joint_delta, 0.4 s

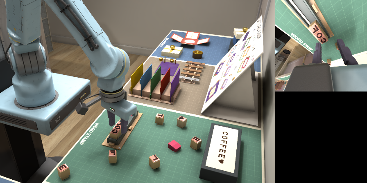R joints 40 28 27 118 -31 45 -80, 467 -142 71, 0 0 -100, 93 -38 -1, 39. Torso joints 462. Camera 761 -715 563, -31 80 -52, 93 36 0

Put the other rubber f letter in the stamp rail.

R457526389428569517768500
